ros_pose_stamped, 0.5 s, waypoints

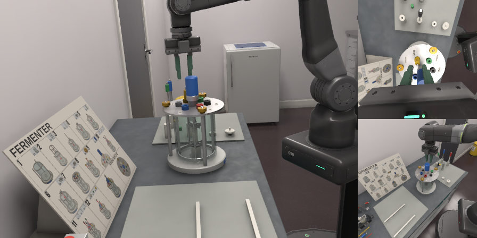R 490 -237 295, 0 0 -100, -94 35 0, 25. Base. Camera 985 719 512, -41 -85 -32, -89 46 -8
pose: {position: {x: 0.4897, y: -0.2366, z: 0.2950}, orientation: {x: -0.572, y: 0.820, z: 0.001, w: 0.002}}
gripper: {position: 0.0252}
base: {forward: 0.0000, left: 0.0000, turn_left: 0.000}

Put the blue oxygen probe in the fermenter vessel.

pose: {position: {x: 0.4593, y: -0.3337, z: 0.3064}, orientation: {x: -0.663, y: 0.749, z: 0.001, w: 0.001}}
gripper: {position: 0.0382}
base: {forward: -0.0001, left: 0.0003, turn_left: 0.000}
